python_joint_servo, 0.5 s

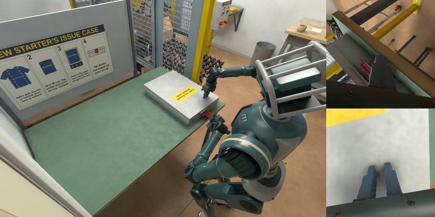R joints 83 60 -86 110 -98 87 56, 447 -276 92, 9 -1 -100, -11 -99 0, 16. L joints 27 9 -77 118 -1 -66 -98, 315 -159 24, 50 -65 -57, 31 75 -58, 0. Torso joints 346. Base. Camera 74 671 907, 45 -55 -70, -76 -65 2
right.servo_j([1.453, 1.055, -1.499, 1.920, -1.710, 1.515, 0.977])
right.gripper.move(0.016)
left.servo_j([0.465, 0.165, -1.350, 2.057, -0.021, -1.153, -1.714])
left.gripper.move(0.000)
torso.move(0.346)
base.move(0.000, 0.000, 0.000)

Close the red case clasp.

right.servo_j([1.443, 1.052, -1.507, 1.917, -1.720, 1.503, 0.978])
left.servo_j([0.487, 0.141, -1.339, 2.012, 0.003, -1.137, -1.720])
